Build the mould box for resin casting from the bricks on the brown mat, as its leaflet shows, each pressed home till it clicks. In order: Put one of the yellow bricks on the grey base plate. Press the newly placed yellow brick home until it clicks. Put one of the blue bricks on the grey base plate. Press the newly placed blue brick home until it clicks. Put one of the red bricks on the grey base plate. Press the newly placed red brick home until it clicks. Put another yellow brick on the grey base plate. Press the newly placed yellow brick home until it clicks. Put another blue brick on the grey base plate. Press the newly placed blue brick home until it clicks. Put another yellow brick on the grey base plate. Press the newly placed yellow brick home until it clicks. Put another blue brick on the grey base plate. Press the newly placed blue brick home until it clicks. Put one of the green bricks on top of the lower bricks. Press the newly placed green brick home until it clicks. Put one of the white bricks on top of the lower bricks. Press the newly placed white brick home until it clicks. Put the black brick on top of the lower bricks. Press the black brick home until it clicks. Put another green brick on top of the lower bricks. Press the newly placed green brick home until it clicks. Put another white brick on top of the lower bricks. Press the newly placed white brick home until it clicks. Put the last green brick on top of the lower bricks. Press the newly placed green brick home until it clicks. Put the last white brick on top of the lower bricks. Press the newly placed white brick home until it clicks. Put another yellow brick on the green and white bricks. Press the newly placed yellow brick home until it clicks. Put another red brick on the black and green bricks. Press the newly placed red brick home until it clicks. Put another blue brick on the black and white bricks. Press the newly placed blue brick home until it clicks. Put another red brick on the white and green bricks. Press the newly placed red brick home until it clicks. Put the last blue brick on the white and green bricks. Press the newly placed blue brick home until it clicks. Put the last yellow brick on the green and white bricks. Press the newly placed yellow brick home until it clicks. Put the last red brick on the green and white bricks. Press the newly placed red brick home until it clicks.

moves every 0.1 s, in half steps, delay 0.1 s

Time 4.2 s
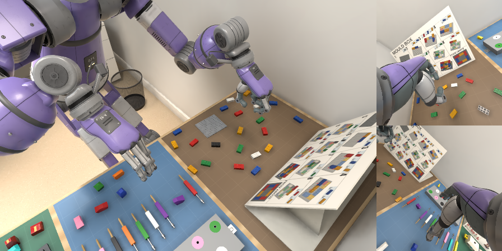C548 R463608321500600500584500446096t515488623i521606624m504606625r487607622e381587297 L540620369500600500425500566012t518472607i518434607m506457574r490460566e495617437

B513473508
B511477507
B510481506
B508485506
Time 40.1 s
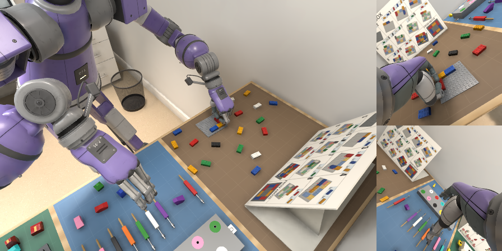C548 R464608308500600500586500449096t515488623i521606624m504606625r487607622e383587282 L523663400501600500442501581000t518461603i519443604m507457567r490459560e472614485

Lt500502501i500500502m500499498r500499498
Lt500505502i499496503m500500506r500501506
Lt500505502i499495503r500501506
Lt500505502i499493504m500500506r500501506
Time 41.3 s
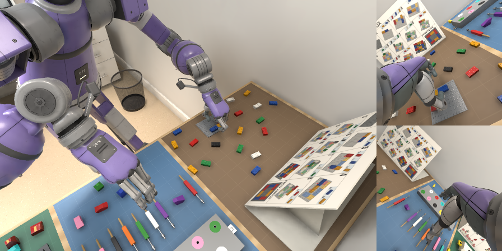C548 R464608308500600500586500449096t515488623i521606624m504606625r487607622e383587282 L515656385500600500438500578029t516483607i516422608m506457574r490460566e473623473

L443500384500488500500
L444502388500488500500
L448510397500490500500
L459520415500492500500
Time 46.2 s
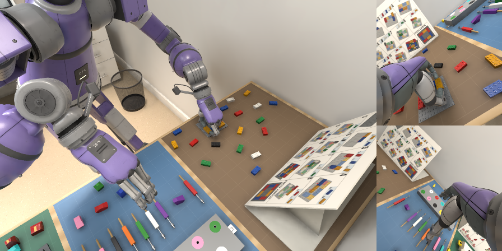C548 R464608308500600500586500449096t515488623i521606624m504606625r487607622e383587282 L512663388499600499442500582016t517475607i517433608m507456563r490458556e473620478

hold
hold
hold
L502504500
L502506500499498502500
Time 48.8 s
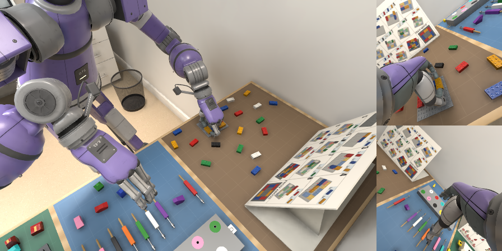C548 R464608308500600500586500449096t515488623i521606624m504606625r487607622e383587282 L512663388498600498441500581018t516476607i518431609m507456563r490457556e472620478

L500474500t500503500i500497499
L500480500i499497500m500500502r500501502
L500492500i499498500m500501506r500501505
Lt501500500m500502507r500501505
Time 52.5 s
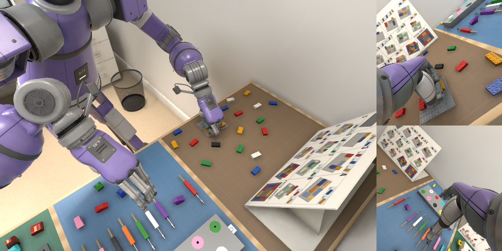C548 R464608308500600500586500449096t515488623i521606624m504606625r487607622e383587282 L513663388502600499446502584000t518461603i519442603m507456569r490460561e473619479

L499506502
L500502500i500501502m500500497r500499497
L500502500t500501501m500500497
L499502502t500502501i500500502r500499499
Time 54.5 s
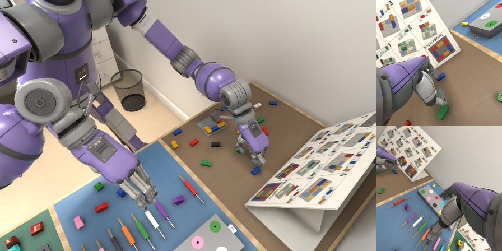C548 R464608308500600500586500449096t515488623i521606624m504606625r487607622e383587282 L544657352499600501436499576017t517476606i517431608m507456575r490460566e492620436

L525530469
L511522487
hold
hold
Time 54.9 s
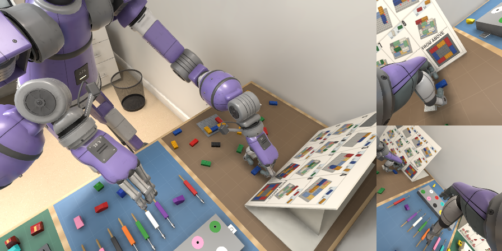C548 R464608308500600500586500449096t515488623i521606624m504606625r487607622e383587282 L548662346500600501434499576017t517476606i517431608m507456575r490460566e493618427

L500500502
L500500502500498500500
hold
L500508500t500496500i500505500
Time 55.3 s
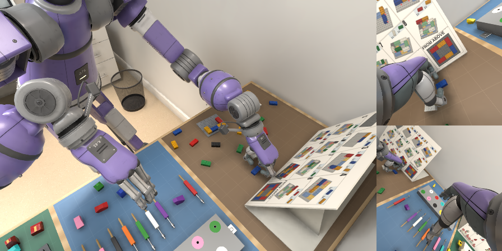C548 R464608308500600500586500449096t515488623i521606624m504606625r487607622e383587282 L548662346500600500434500575017t517476606i517431608m507456575r490460566e493618427

L500518500
L500520500i500505500
Lt501497500i501505500
Li501505500
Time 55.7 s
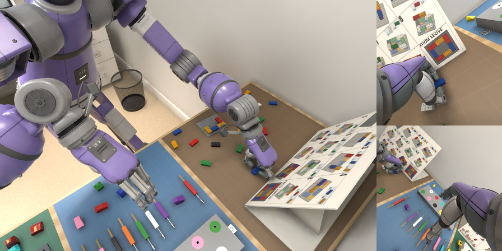C548 R464608308500600500586500449096t515488623i521606624m504606625r487607622e383587282 L548665346500600500434500575011t517472606i518436608m507456575r490460566e492618427

Lt500498500i501505500
Lt500497500i501505500
Lt499497500i500505500
Lt500500499i500502499
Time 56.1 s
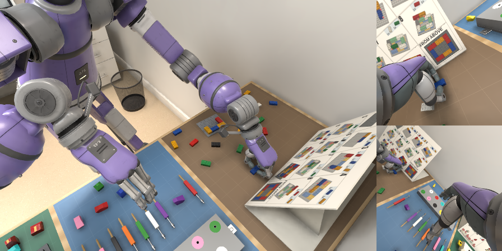C548 R464608308500600500586500449096t515488623i521606624m504606625r487607622e383587282 L548665346500600500434500575005t517469607i518442609m507456575r490460566e492618427

Lt500497498i500504497m500500498r500500498
L500494500t501493496i501506495m500500497r500500497
L502482500m500500497
L496468507498508500500t501493497i502509496m500500497r500500497
L481460523500524500500t500493497m500500497r500500497
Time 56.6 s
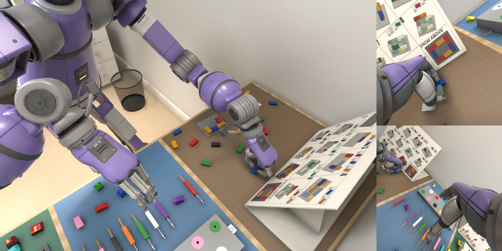C548 R464608308500600500586500449096t515488623i521606624m504606625r487607622e383587282 L549662346500600500434500575004t518467606i518441608m507456572r490460563e493618428

L463468544500544500500i502510495m500500497
L449484560500560500500m500500497r500500497
L439498570500572502500
L437502573500576502500m500500497r500499497
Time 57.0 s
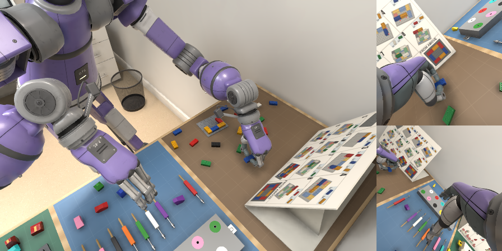C548 R464608308500600500586500449096t515488623i521606624m504606625r487607622e383587282 L542657354501600500457500590004t518468607i519441609m507456568r490460560e494618439

L438502575500578502500
L438500575500576502500m500500497r500499498
L438500575500576502500
L436500575500578502500
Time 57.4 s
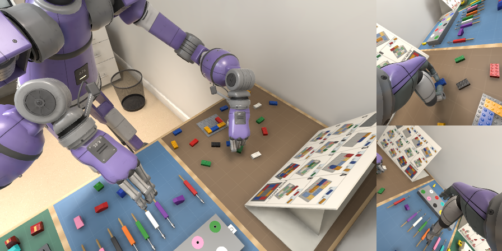C548 R464608308500600500586500449096t515488623i521606624m504606625r487607622e383587282 L529657368501600500508499600004t518468607i518441609m507456565r490459557e495614454

L436502575500576502500m500499498r500499499
L437502573500576502500
L441506570500572502500
L449510562501564504500
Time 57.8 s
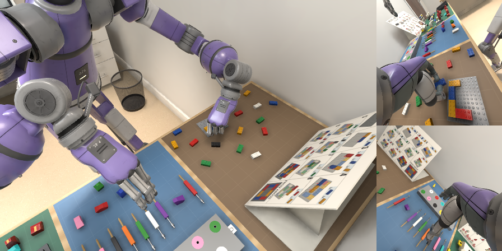C548 R464608308500600500586500449096t515488623i521606624m504606625r487607622e383587282 L515657385501600500563499577004t518468607i518441609m507455563r490458556e495610465

L460512549501550504500
L473514531500534502500
L484514518500518500500
hold
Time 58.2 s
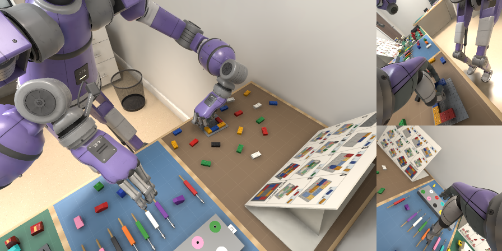C548 R464608308500600500586500449096t515488623i521606624m504606625r487607622e383587282 L507660394500600499584500554004t518468607i518441609m507455562r490458556e494609468

L499502502502502501500
hold
hold
hold
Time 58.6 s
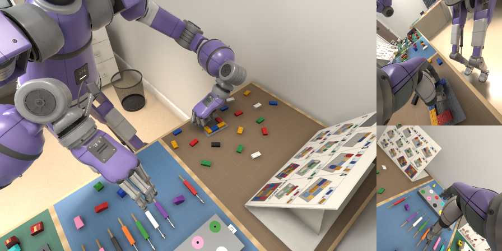C548 R464608308500600500586500449096t515488623i521606624m504606625r487607622e383587282 L507660395500600500585500552004t518468607i518441609m507455562r490458556e495609467

L502506500495500497500
L503514497492502494500
L503514497493502496500
L503510495
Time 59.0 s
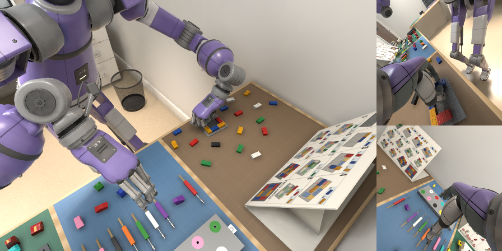C548 R464608308500600500586500449096t515488623i521606624m504606625r487607622e383587282 L507662394502600496586500552004t518468607i518441609m507455562r490458556e494610468

L501508498
L500508498
L500508500
hold
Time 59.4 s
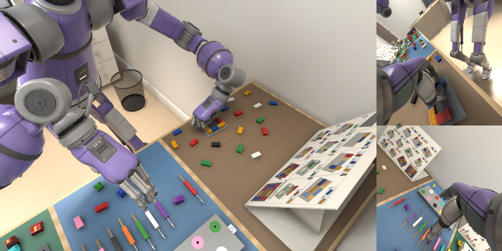C548 R464608308500600500586500449096t515488623i521606624m504606625r487607622e383587282 L507663394502600496586500552004t518468607i518441609m507455562r490458556e493610468

L500498500
L500492500
L500492500
hold
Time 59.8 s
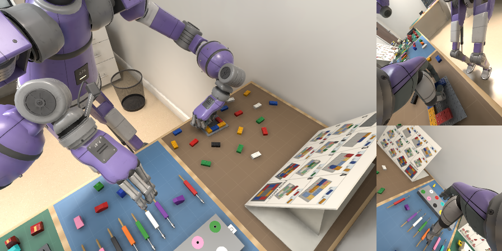C548 R464608308500600500586500449096t515488623i521606624m504606625r487607622e383587282 L507662394502600496586500552004t518468607i518441608m507455562r490458556e494610468

L500498500
hold
Lt499495497i501507496r500499500
L500504500t500498499i501503499r500499500
L500508500t500501500i500499500r500501500
L500506500t500502500r500501500
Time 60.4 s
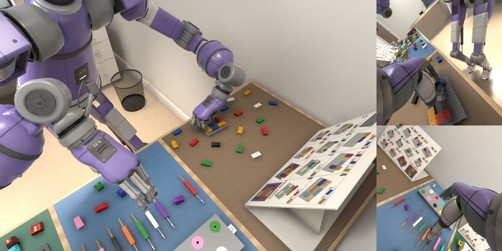C548 R464608308500600500586500449096t515488623i521606624m504606625r487607622e383587282 L507663394502600496586500552005t518468607i519441609m507455562r490457556e493610468

L500498500t500503501i499498500
L500484500t500503501i500498500
L500474500t500503500i500497500
L500478500t500500499i500496499m500501505r500501504
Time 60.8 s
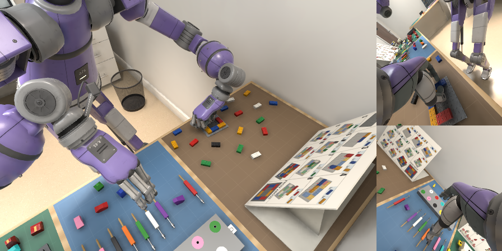C548 R464608308500600500586500449096t515488623i521606624m504606625r487607622e383587282 L507661394502600496586500552009t518471608i518439609m507455562r490458556e494610468

Li499498499m500502507r500502506
Lm500501508r500501508
Lt499499500m499500506r500501506
Lm499500505r500500504
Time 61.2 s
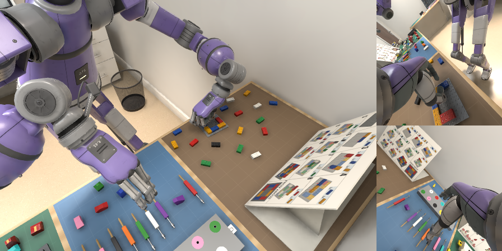C548 R464608308500600500586500449096t515488623i521606624m504606625r487607622e383587282 L507659394502600496586500552009t518471607i518436608m507457569r490460562e494609468

hold
Lm500500502
L502504501505496503500
L503508503507492504500
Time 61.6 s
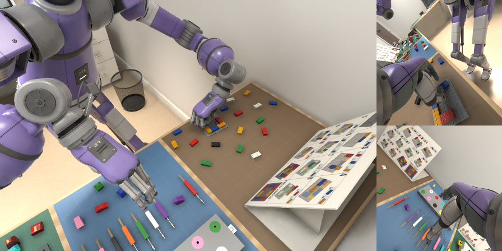C548 R464608308500600500586500449096t515488623i521606624m504606625r487607622e383587282 L507659394502600496586500552009t517470607i518436608m506457574r490460566e494609468

L503518503507492502500
L500526502
L500520500
L500508500
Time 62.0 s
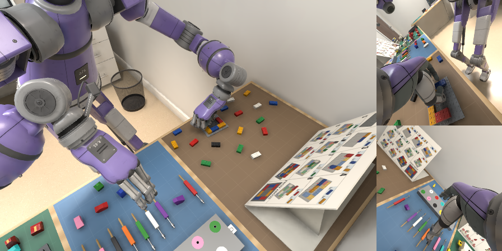C548 R464608308500600500586500449096t515488623i521606624m504606625r487607622e383587282 L508663394500600500583499555009t517470607i518436608m506457574r490460566e494610467

hold
hold
Lt500495500i501505500
hold
Li501505500
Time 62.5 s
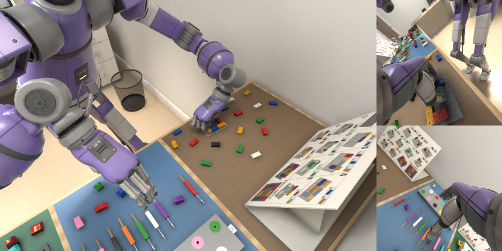C548 R464608308500600500586500449096t515488623i521606624m504606625r487607622e383587282 L508664394501600500583499555008t517469607i518437608m506457574r490460566e494610467

Lt500501499i500501499
Lt500498498i500504498m500500499r500500499
Lt501495496i501506496m500500497r500500497
Lt501493496i501507496
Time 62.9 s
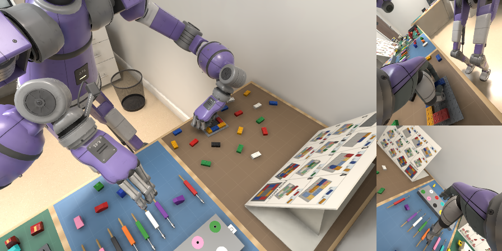C548 R464608308500600500586500449096t515488623i521606624m504606625r487607622e383587282 L508664394501600500583499555004t517467606i518440608m506457573r490460565e494610467

Lt501493497i501508497m500500497r500500497
Lm500500497r500500497
Lm500500497
L500498500i502508496m500500497r500500497
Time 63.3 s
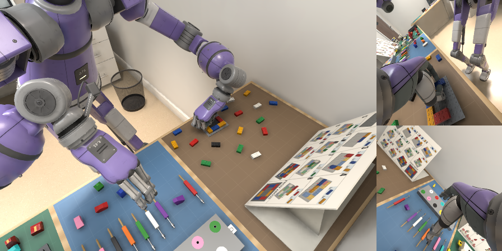C548 R464608308500600500586500449096t515488623i521606624m504606625r487607622e383587282 L508664394501600500583499555003t518467606i518440608m506457569r490460561e494610467

L500496500
L500494500m500500497r500499497
hold
Lm500500497r500499498
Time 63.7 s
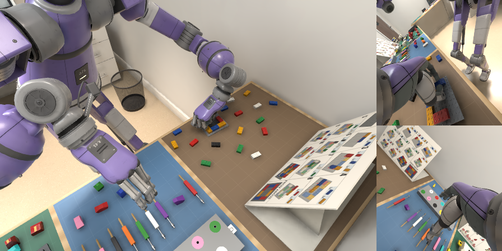C548 R464608308500600500586500449096t515488623i521606624m504606625r487607622e383587282 L508663394501600500583499555003t518467606i519441608m506457566r490459557e494610467

hold
hold
L501500496498506500500m500499499r500499499
L501502494498512500500
L501504496498510500500
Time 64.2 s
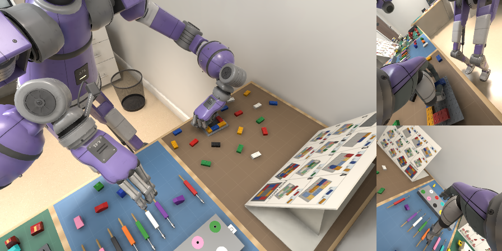C548 R464608308500600500586500449096t515488623i521606624m504606625r487607622e383587282 L508663394500600499585500553004t518467606i519441608m506456563r490458556e494610466

L500508500
L500508500
L500506500
L500500500
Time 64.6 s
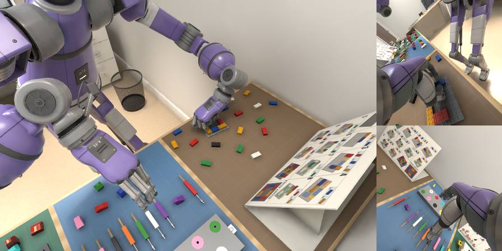C548 R464608308500600500586500449096t515488623i521606624m504606625r487607622e383587282 L508664394500600499586500550004t518467606i519441608m506456563r490457556e494611465

L500492500
hold
L500494500
hold
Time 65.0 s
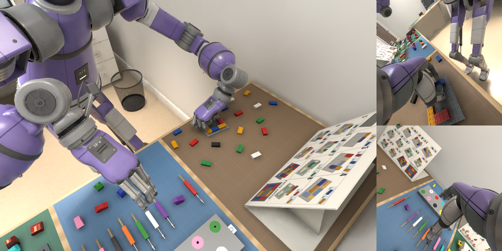C548 R464608308500600500586500449096t515488623i521606624m504606625r487607622e383587282 L508663393500600499586500551004t518467606i519441608m506456563r490457556e494610466

hold
L500504500t500495498i500506497
L500508500t500498499i500502499
Lt500501500i500499500
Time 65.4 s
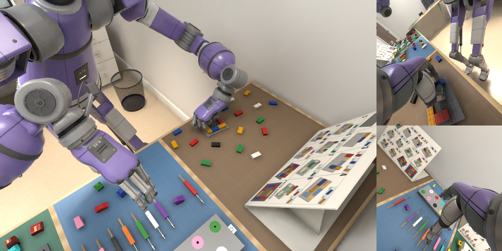C548 R464608308500600500586500449096t515488623i521606624m504606625r487607622e383587282 L508663393500600499586500551004t518467606i518440608m506456563r490457556e494611466

L500498500t500502500
L500484500t500503501i500498500
L500474500t500503501i500498500
L500478500t500502500i500497500
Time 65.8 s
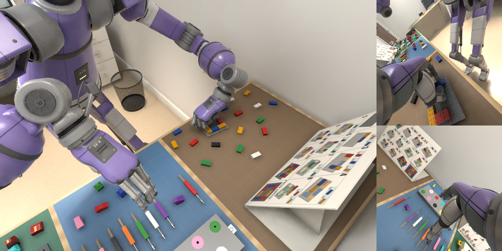C548 R464608308500600500586500449096t515488623i521606624m504606625r487607622e383587282 L508661393500600499586500550008t518470607i519438608m506456563r490457556e495610466

Lt500500499m500501504r500501504
Li499498499m500500506r500502506
Lm500499507r500503507
L500500500500494500500t500497500i500504499m500500508r500501507
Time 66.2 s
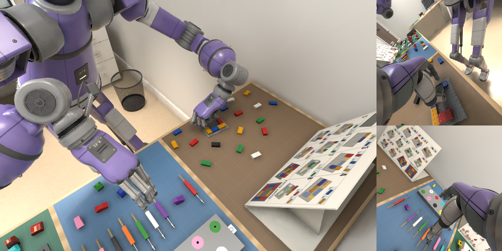C548 R464608308500600500586500449096t515488623i521606624m504606625r487607622e383587282 L508660394500600499586500551009t518470606i518436608m506456569r490460561e495610466

L500500502500458500500t500499500i500502500
L501502504502416500500t500497499i500504499m500501501r500499501e468490570
L501502506502394500500t500499500i499500500m500500501r500500501
L501500504500392500500t500499499i500502499m500500499r499500500
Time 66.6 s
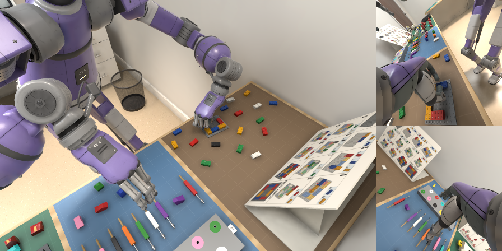C548 R464608308500600500586500449096t515488623i521606624m504606625r487607622e383587282 L508660394501600500560499580005t518468606i518439607m506457573r490460565e492609473

L501498504498392500500t500500501i500501501m500500501r500500501
L500500502498390500500t499500500i500501500e438506550
L499500502498392500500t500497499i501503499m500500499r500500499
L500500502498398500500t500499500i500501500m500500501r500501500
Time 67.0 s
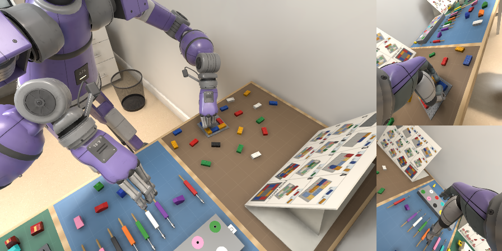C548 R464608308500600500586500449096t515488623i521606624m504606625r487607622e383587282 L508660395500600501488499599004t518467606i518439608m506457574r490460566e481607486

L502498501498432499500t500498499i500503499m500500499r500500499
L502498501500470498500t500500501i500499501m500500501r500500501
hold
Lt500501501
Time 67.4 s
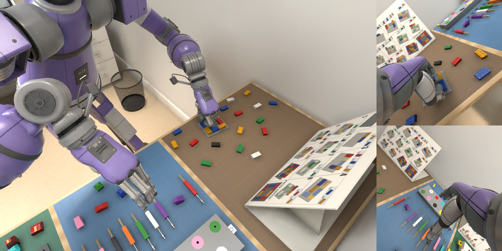C548 R464608308500600500586500449096t515488623i521606624m504606625r487607622e383587282 L509660395500600500450500587002t518466606i519440608m506457574r490460566e471614486

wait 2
L500508500
L498516500
L498526500
L498532500
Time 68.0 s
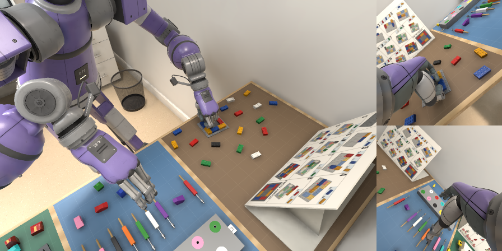C548 R464608308500600500586500449096t515488623i521606624m504606625r487607622e383587282 L508661395500600500450500587003t518466606i519440608m506457574r490460566e470615486

L497534503i499499501
L497534505i499498502
L495532505t500502503
Lt500501503i499497503
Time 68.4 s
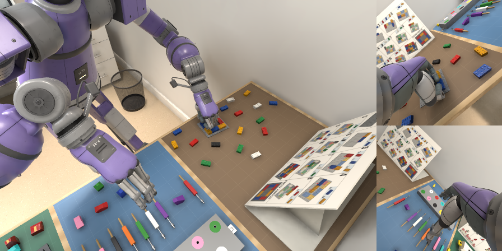C548 R464608308500600500586500449096t515488623i521606624m504606625r487607622e383586282 L509663395501600498450502587000t517464603i519442604m506457574r490460566e469615486

Lt500499502i499500502m500500499r500500498
Lt501497501i500502502m500500497r500500497
Li500502502
L495528505m500500497r500500497
L495520505m500500497r500500497
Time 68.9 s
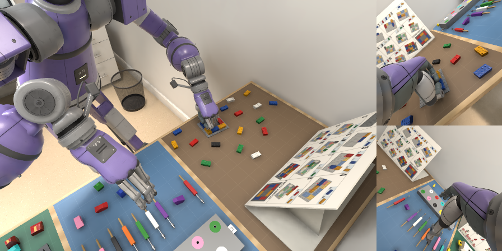C548 R464608308500600500586500449096t515488623i521606624m504606625r487607622e383587282 L509663394501600498450502587000t518462602i519443603m506457572r490460564e469616486

L497512503m500500497
L498506500m500500497r500500497
L498502500m500500497
L498502500t500502501m500500497r500499497
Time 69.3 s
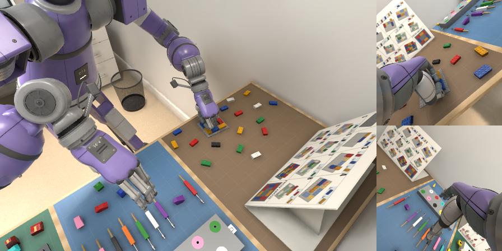C548 R464608308500600500586500449096t515488623i521606624m504606625r487607622e383587282 L509663394500600499450501587000t518461604i519443604m507457568r490460560e470616485

Lt500502501i500499502m500499498r500499499
Lt499505502i499496503m500499505r500500507
Li499495503m500500509r500500507
L500500502t499506503i498493504r500501506
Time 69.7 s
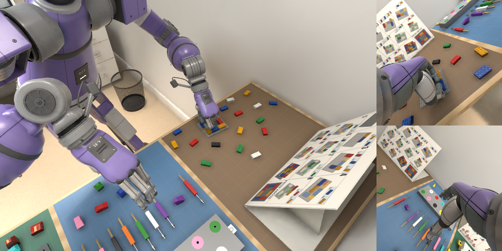C548 R464608308500600500586500449096t515488623i521606624m504606625r487607622e383587282 L509662394500600500450501587000t518463605i519443605m507456566r490459560e470616485

L500490502t500511502i498487503m500501503r500500502
L500478498502504500500t499513501i497484502m500500501
L489470490500518500500t500509500
L477472483500538500500t500502499i500499499
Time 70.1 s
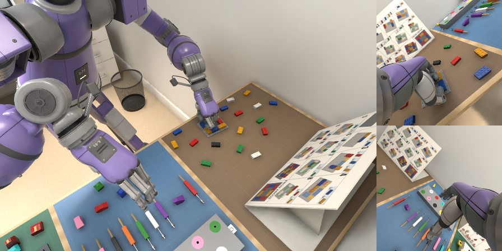C548 R464608308500600500586500449096t515488623i521606624m504606625r487607622e383587282 L508659394500600500452500588018t517476607i516428609m507457574r490460566e472614486

L466480471500560500500t500499500i501504499e543482490
L456492463500576502500t500498500
L454500462500580502500
L452500462500582500500i500501500
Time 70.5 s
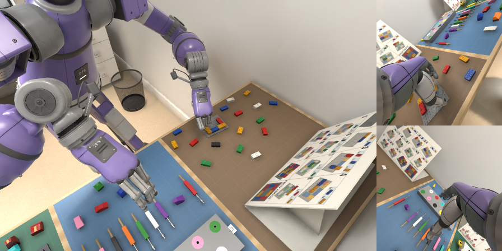C548 R464608308500600500586500449096t515488623i521606624m504606625r487607622e383587282 L502656389500600500487500599018t517476606i517430608m507457574r490460566e479611484

L451500458500584500500
L451500458500584502500
L451502458500584502500
L451504460498582500500
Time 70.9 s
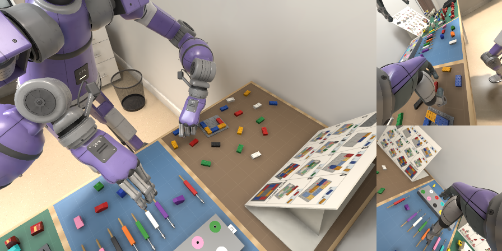C548 R464608308500600500586500449096t515488623i521606624m504606625r487607622e383587282 L492656381501600501545499589016t517475607i517431608m507457574r490460566e488613472

L457510465498574500500
L464518472500564500500
L474526479500544500500
L484528485500528500500
